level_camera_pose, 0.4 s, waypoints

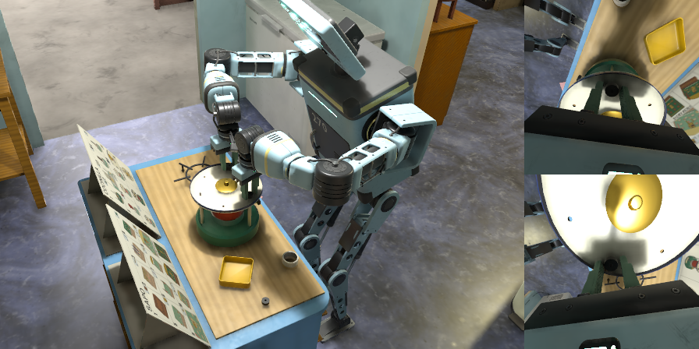R -90 1041 1294, 0 100 0, -88 0 -48, 30. L -17 1041 1153, -1 100 0, -73 0 -69, 31. Base. Camera 1247, 1 64 77, 100 -2 0
R478760573500600500412500452030 L496760538499600500427500431031 B500500500

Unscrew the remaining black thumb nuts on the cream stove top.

R478760573500600500407500537030 L496760538500600500401500512031
